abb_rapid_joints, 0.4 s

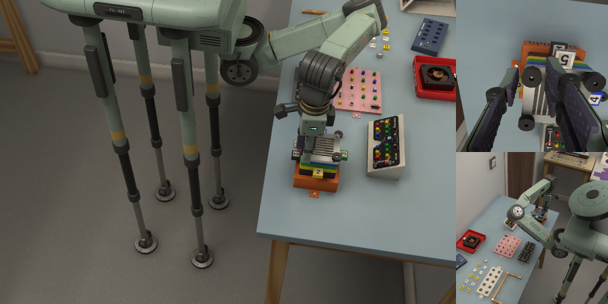R joints -12 117 65 112 56 101 62, 453 -306 133, 0 0 -100, -15 99 0, 31. Torso joints 549. Base. Camera 443 -1081 1025, -15 63 -77, 98 22 0
MoveAbsJ [-11.8,116.5,64.8,111.9,55.7,101.1,62.0], vmax, fine, tool0;
g_MoveTo 31.1;
Set_torso [548.9];
Set_base [0.0,0.0,0.0];

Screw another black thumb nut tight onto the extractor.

MoveAbsJ [-12.1,117.0,64.9,111.8,55.3,100.6,6.0], vmax, fine, tool0;
Set_base [-0.1,-0.2,0.0];
